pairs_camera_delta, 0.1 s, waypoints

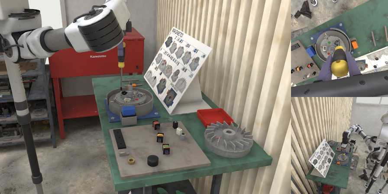R -97 -180 1077, 0 90 43, -6 -43 90, 31. Base. Camera 519, 2 -90 -43

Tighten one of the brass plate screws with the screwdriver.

position x=+0 y=-1 z=+0 rotation rx=+0.6 ry=-27.1 rz=-12.8 grip=-7 | base forward=+0 left=+0 turn_left=+0.0
